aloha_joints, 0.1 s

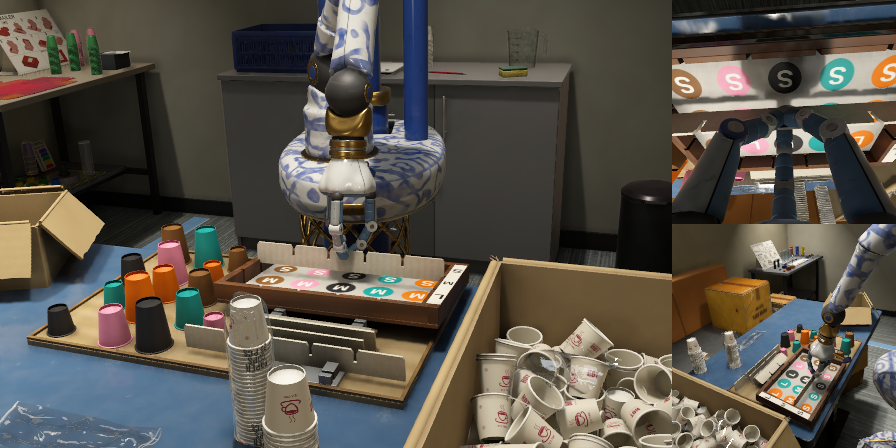R joints -35 25 -26 135 31 13 -62, 430 59 78, 22 -3 -98, 70 70 14, 1, tips 0 -7 147, 7 3 146, -9 6 147. Torso joints 501. Base. Camera 1575 227 546, -93 -15 -34, -14 99 -4
[-0.617, 0.435, -0.456, 2.348, 0.547, 0.221, -1.076, 0.01, 0.000, -0.007, 0.147, 0.007, 0.003, 0.146, -0.009, 0.006, 0.147, 0.501, 0.000, 0.000, 0.000]

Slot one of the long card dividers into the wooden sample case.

[-0.598, 0.446, -0.433, 2.346, 0.558, 0.207, -1.084, 0.00, 0.000, 0.000, 0.143, 0.000, 0.000, 0.142, -0.001, -0.001, 0.142, 0.501, 0.000, 0.000, 0.000]
